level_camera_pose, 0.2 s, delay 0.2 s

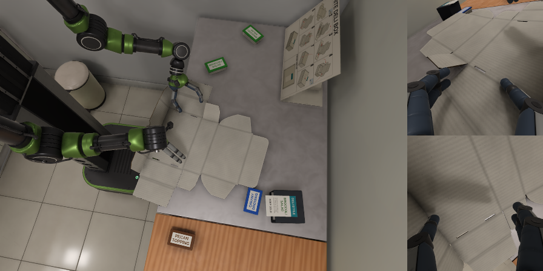R -164 1025 309, 27 96 -6, 72 -24 -65, 126, tips 0 -75 145, 12 74 146, -12 74 146. L -81 1049 526, 44 54 -71, -89 32 -31, 91, tips 0 55 145, 12 -53 147, -12 -52 147. Base. Camera 1084, -2 94 34, 100 2 0
R459756327527596494572476435126t500500500i500500500m500500500 L480762382544554429411532469091t500500500i500500500m500500500 B500500500

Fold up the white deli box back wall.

R449751307546587483577452459126 L481764382547555430412536469074t500494501m500501499
